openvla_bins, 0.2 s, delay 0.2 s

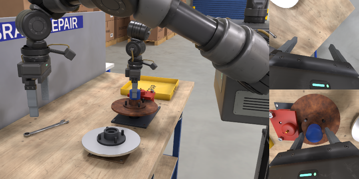R 1 14 1288, -2 95 31, -5 31 -95, 72. L -254 38 748, -2 95 31, 7 31 -95, 110. Base. Camera 544, 3 -95 -31

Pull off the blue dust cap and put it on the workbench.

128 128 128 128 128 128 167 128 128 128 128 128 128 255 128 128 128
